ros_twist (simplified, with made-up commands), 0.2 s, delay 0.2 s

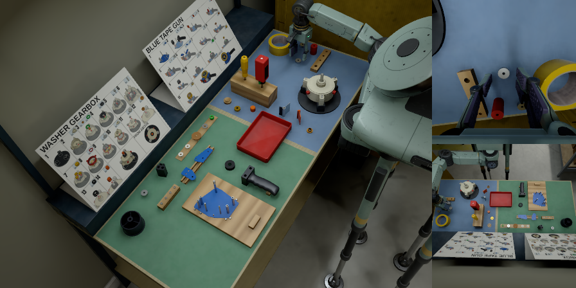R 640 -365 49, 0 1 -100, 98 -18 0, 48. Base. Camera 40 950 1343, 40 -45 -80, -82 -56 -10

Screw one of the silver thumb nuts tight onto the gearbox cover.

twist: {linear: {x: 0.000, y: 0.007, z: -0.035}, angular: {x: 0.00, y: 0.00, z: 0.00}}
gripper: {position: 0.040}
cmd_vel: {linear: {x: 0.000, y: 0.000}, angular: {z: 0.00}}
